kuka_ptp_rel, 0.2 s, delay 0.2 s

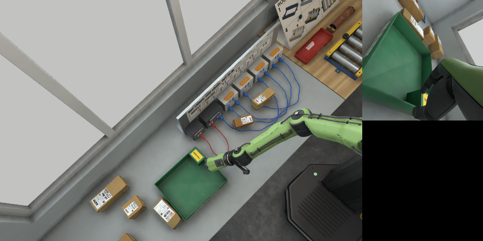R joints -4 41 68 -32 27, 421 -585 96, -3 -43 -90, 94 -31 12, 17, tips 15 24 124, 15 69 125, 7 44 74, -10 40 66. Torso joints 900. Base. Camera 577 -295 1621, -12 -34 -93, -73 67 -15

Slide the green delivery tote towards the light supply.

PTP_REL {A1 0.06, A2 -0.14, A3 -0.37, A4 0.53, A5 -1.08}
GRIP(17.3)
